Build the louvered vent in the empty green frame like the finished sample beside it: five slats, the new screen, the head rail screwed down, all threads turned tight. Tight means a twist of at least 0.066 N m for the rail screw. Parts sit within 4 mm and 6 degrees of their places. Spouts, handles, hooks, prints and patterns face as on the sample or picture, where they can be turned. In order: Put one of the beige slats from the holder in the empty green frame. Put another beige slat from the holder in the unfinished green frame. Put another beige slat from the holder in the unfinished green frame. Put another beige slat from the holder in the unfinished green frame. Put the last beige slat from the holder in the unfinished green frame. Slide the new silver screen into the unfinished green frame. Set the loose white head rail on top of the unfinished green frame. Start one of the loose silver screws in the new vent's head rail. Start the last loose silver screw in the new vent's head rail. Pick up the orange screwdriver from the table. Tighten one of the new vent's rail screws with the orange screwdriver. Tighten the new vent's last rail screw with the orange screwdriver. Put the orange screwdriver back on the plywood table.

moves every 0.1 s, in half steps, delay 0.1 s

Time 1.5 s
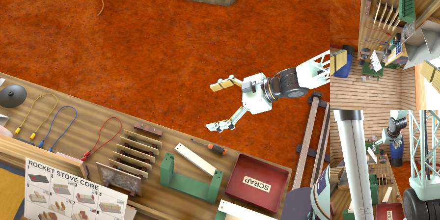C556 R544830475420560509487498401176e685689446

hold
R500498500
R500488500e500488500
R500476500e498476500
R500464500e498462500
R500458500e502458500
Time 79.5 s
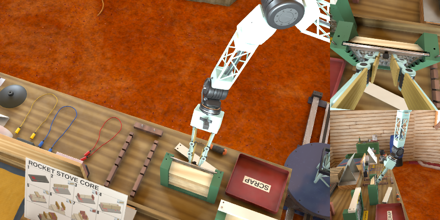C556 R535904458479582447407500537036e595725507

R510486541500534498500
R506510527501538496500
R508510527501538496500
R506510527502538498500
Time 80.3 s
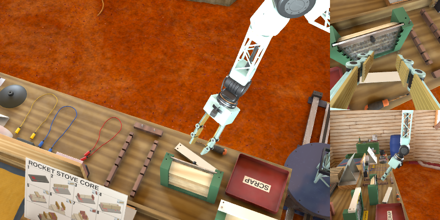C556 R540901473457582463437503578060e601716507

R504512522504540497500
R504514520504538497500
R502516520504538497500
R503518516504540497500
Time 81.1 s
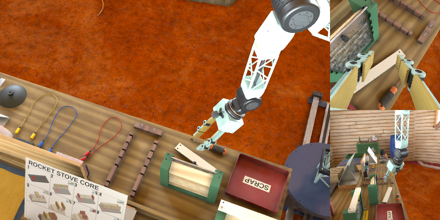C556 R541907482448585491488504599060e601718493

R498526502504542497500
R500528498504542497500
R499530494504540499500
R496532493504540499500
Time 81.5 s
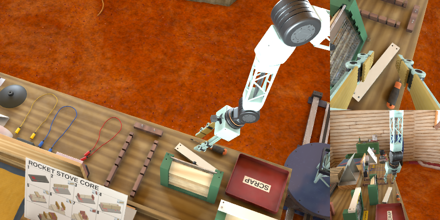C556 R541912483449586506518503598060e600723482

R496538493504540497500
R496548491504540497500
R495562487502536498500
R494584483502526500500
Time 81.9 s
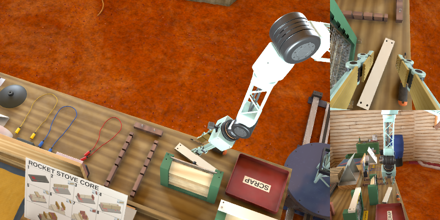C556 R541920482455587521545501589060e599731470

R494594483502514500500
R496570489
R497534495
hold
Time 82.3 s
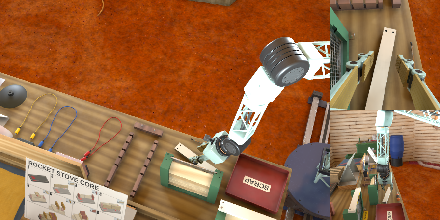C556 R540937479459587528556499583060e594747463

hold
hold
hold
R500516500
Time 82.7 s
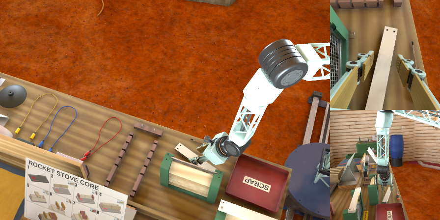C556 R540938479459587528556500583060e594748462

R498530500
R498538500500500502500
R500534500
R502522500
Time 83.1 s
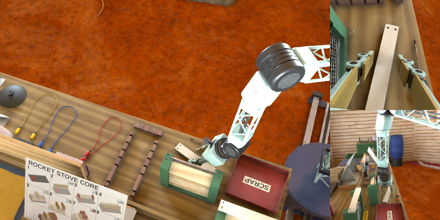C556 R539943479459587528556500583060e592753462

hold
hold
hold
R500500500500500500460
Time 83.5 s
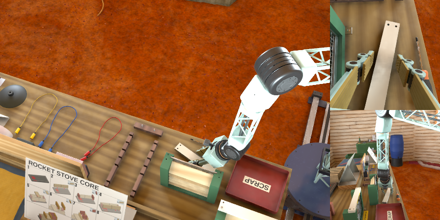C556 R540946479458586528556500583060e592756461

R500500500500500500460
R500500500500500500460
R500500500500500500460
R500500500500500500490
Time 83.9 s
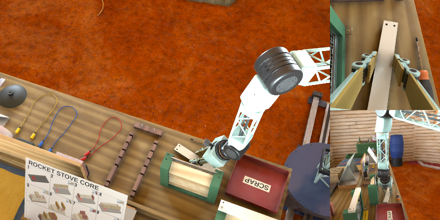C556 R539946479458586528556500583042e592756461

R500500500500500500490
R500500500500500500490
hold
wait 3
R501458504
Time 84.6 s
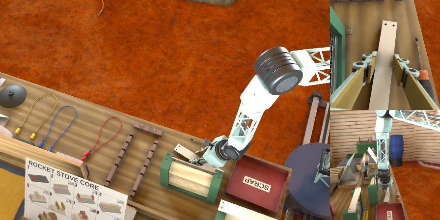C556 R539946479458586528556500583041e592756461

R503416505
R504390501500496498500
R499394494500494498500
R493396487502494498500
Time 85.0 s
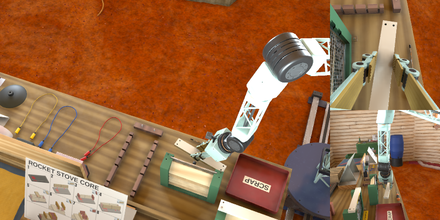C556 R540929479457586526554501584041e596742464

R495394485502492500500
R492394483502492500500
R492396483500492500500
R494396481500490500500
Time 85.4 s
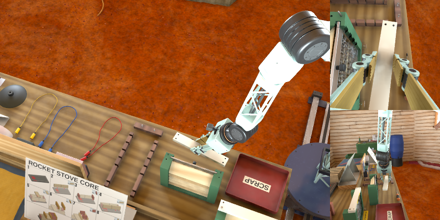C556 R539907476456586524549501587041e605723466

R494398479500490500500
R486408464500490500500
R481424447500490500500
R472458424502490500500
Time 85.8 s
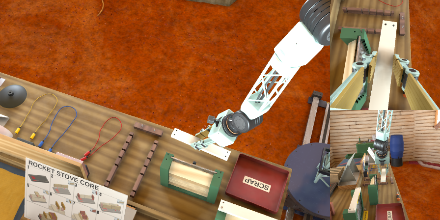C556 R537886469454586520542501591041e616705469

R465490411500490502500
R466524415500490502500
R472542434498492502500
R484538464
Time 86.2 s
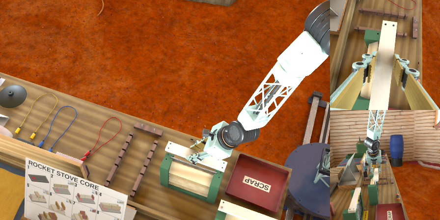C556 R531886452453587518536499593041e619706461

R493522487
hold
hold
hold
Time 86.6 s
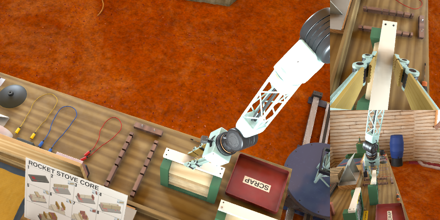C556 R529890449452586517534501594041e616711458

hold
R500506502
R500512502
R500512500
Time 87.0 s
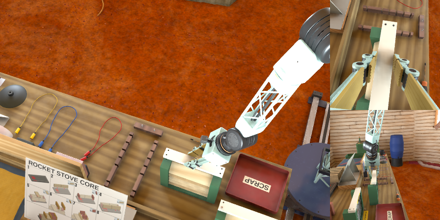C556 R529891450452586517535501594041e616712458

R500510500
R500508500
R498512500
R500514500
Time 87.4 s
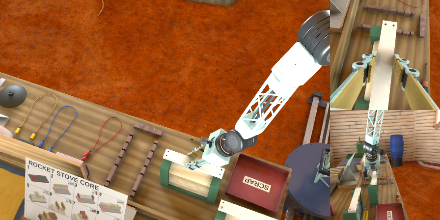C556 R529893450452586517535501594041e615713457

R502516500
R500514500
R500512502
hold
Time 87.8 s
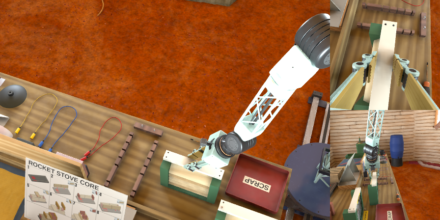C556 R529896450452586517535501594041e614716457

hold
hold
hold
R500502500500500500515
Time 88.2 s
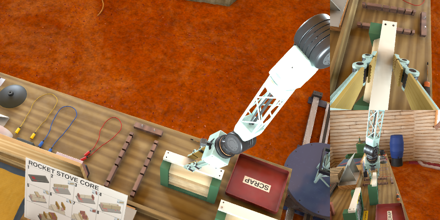C556 R529897450452586516535501594041e613716457

hold
hold
hold
hold
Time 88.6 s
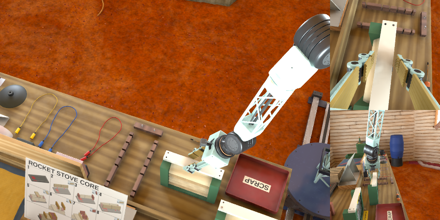C556 R529897450452586516535501594056e613716457

hold
R494462511500496498465
R487432525497492496500
R474444552491484494500
R461486576486480493500
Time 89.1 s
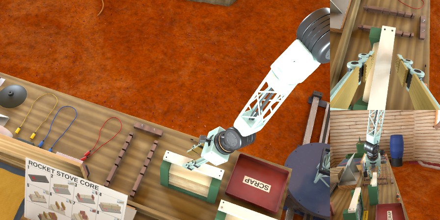C556 R528890452452587515532501595056e616711461

R450510592480484490500
R452508596473494489500
R452506594471502490500
R448514595469506490500
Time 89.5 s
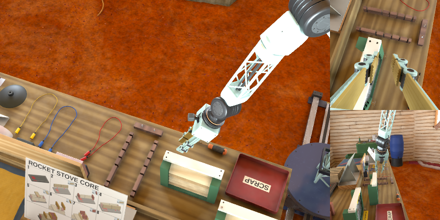C556 R519889469457590499523512597027e609708483

R445520589473500489500
R444526585480490490500
R446536576488478490500
R453542567494472491500
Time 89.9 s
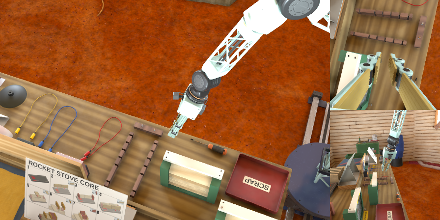C556 R509893488465592483524526593021e601715506

R455550560500468490500
R456560556506466489500
R456566556512466489500
R458570554518466488500
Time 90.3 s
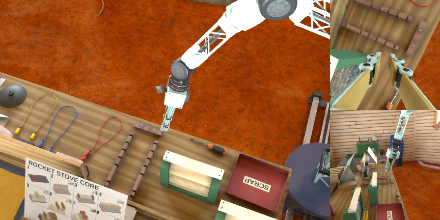C556 R499904501479595476504525597021e591732520

R458572554524466487500
R458574554530468488500
R461576549533472491500
R470582535525480495500
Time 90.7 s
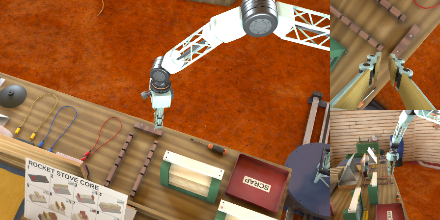C556 R491918513496599487481512598021e582756521

R482580520518488498500
R491556506511494502500
R497524496
hold
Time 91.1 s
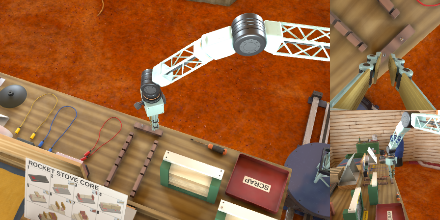C556 R487934519502600499471501596021e577775518

R500502498
hold
R500500498
hold
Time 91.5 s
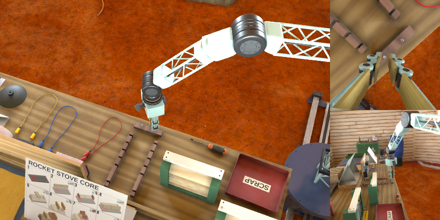C556 R486934519500600500471500596021e577774518

hold
R500512500
R502524500
R502534500
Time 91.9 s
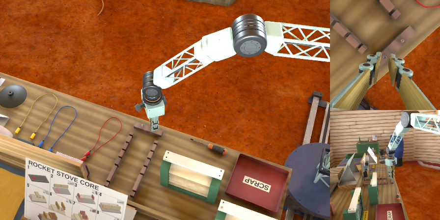C556 R486935518500600500471500596021e577775517

R502530500498500500500
R500518500
hold
R500498500
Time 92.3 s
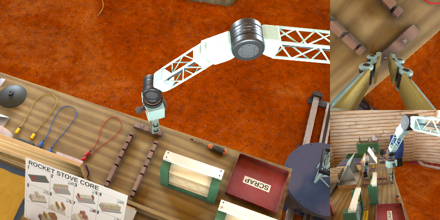C556 R487941518500600500471500596021e576780518

hold
R500500500500500500479
hold
R500500500
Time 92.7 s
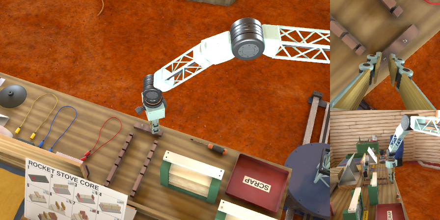C556 R487941518500600499471500596021e576779518

hold
hold
hold
hold
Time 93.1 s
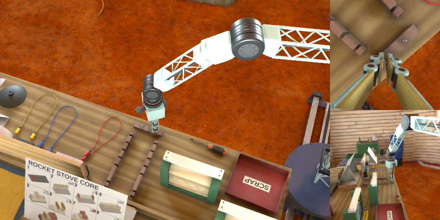C556 R487941518500600499471500596007e577779518

hold
R500454500
R502408498500494500500
R503382485500472500500
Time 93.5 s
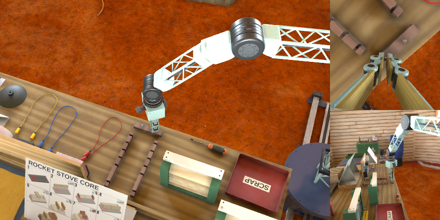C556 R487939518500600500471500596007e577777518

R506400472502448498500
R508414461501430496500
R511416457501422496500
R511418457502420498500
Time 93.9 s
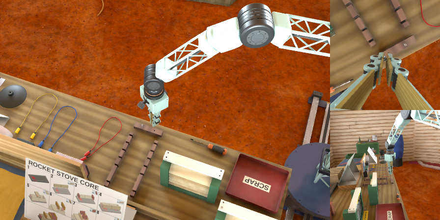C556 R488916513499600500441499581007e581758515

R511424457502420498500
R511420457500420498500
R511424455499420496500
R513430452499422496500
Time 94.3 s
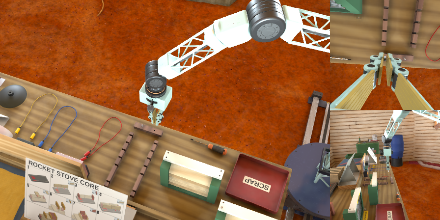C556 R490899505498600500406498535007e586744509

R512436449500422498500
R513446444500420498500
R516454438500420498500
R515466434500422498500
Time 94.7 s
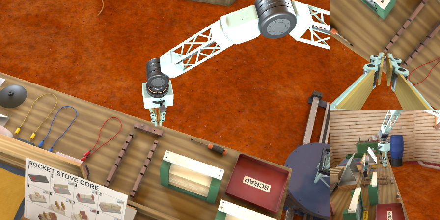C556 R493886494499600500403499477007e591734503

R518474427500422498500
R518486421500420498500
R519492416500420500500
R521498414500422500500
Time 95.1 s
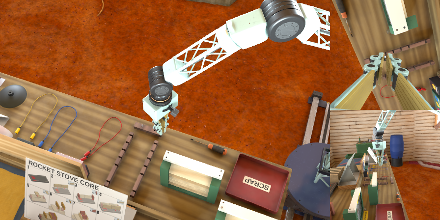C556 R497880479500600500432500427007e594730494

R521504416498424500500
R519524425498430498500
R516542438498442498500
R509538463498466498500
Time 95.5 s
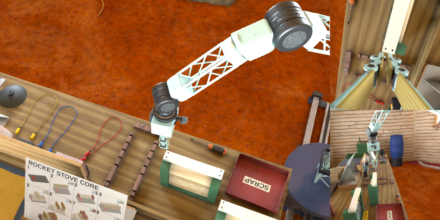C556 R501881461500600501481500402007e596730483

R503520487
R500504502
hold
R500502500
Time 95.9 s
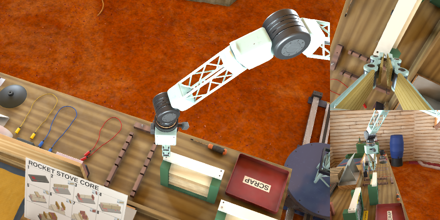C556 R502887457500600500496500400007e595733480

R500500500
hold
hold
R500504500500500502500
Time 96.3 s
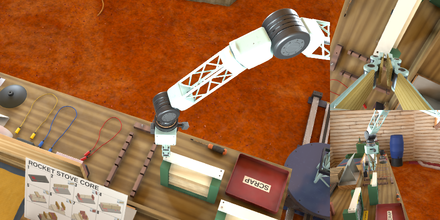C556 R502887456500600500496500400007e595733480

R500508500502500502500
R500512500
R500512500
R500510500
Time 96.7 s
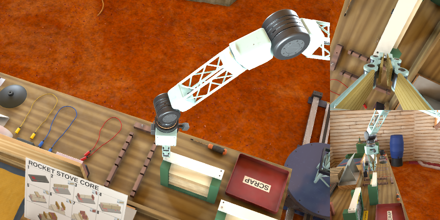C556 R502888457500600500496500400007e595734480

hold
hold
hold
R500514502
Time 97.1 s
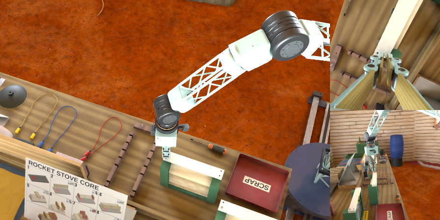C556 R502890457500600501496501400007e594735480

R500528502
R498530500
R498518500500506500500
R500514500500534502500
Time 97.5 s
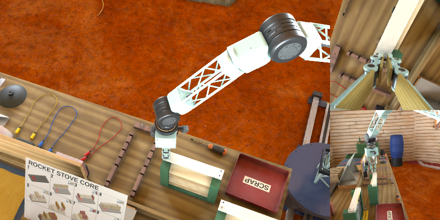C556 R502893457500600501495501400007e593737479

R500514500498566502500
R502514500498584500500
R502514502500586498500
R500514500500586498500
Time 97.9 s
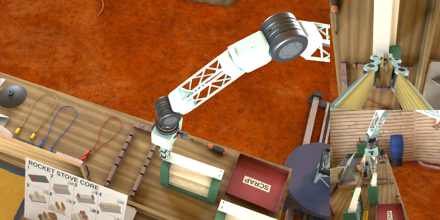C556 R502893457499600500450499413007e594736480

R502514500500586500500
R502514500500586500500
R502514502500586498500
R502514502500586498500
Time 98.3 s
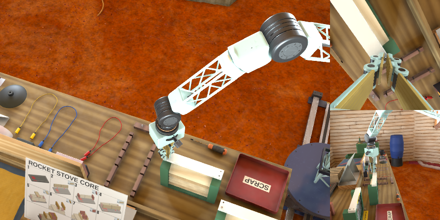C556 R502893457499600500409499458007e594737479

R502516502500586500500
R502516500500586500500
R502516500500586500500
R502516500500586498500
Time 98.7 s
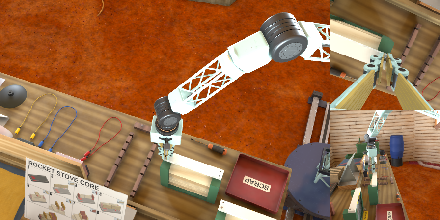C556 R502893457499600501402499519007e594737479

R502516502498588498500
R500516502498588500500
R502516502500586500500
R502516500500586498500
